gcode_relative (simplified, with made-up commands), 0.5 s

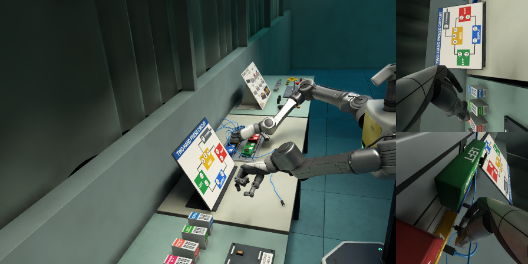R 766 -375 63, 81 -50 -31, 52 85 0, 0, tips 18 41 123, 20 60 124, 7 49 67, -11 47 60. L 687 383 183, 52 45 -73, -68 73 -4, 12, tips 16 -31 123, 18 -71 124, 7 -47 80, -11 -43 71. Base. Camera 636 1443 899, 17 -90 -40, -99 -14 -8

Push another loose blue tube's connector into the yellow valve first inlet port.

T1 G91 G1 X-0.4 Y0.9 Z-12.8 A0.0 B0.0 C0.0 S0.6
T2 G91 G1 X-0.5 Y0.6 Z0.1 A0.0 B0.0 C0.0 S11.8
